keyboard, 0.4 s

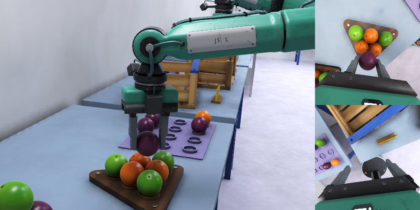R 258 149 1486, 0 100 0, 49 0 87, 110. L -8 290 744, 0 100 0, 97 0 26, 52. Camera 415, 1 27 96, 100 -4 0

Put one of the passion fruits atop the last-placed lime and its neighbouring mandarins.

L> d1 f1 w1 x3
